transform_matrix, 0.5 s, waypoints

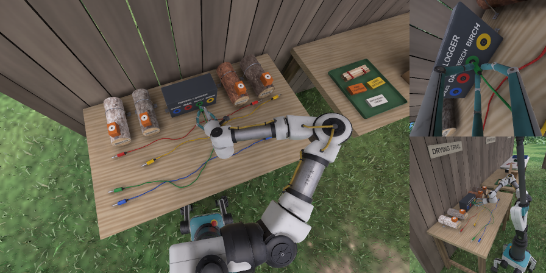R 692 -66 54, 89 19 -42, -41 -8 -91, 19, tips 0 -17 200, 13 8 199, -13 7 199. Base. Camera 240 -15 847, 35 -5 -93, -15 -99 0
matrix: 0.206 -0.412 0.887 0.692 -0.978 -0.081 0.190 -0.066 -0.007 -0.907 -0.420 0.054; gripper: 0.019; thumb: 0.000 -0.017 0.200; index: 0.013 0.008 0.199; middle: -0.013 0.007 0.199
base: 0.000 0.000 0.000

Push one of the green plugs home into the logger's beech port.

matrix: 0.206 -0.413 0.887 0.693 -0.979 -0.081 0.190 -0.066 -0.007 -0.907 -0.421 0.054; gripper: 0.012; thumb: 0.000 0.009 0.188; index: -0.022 -0.012 0.181; middle: 0.022 -0.013 0.181
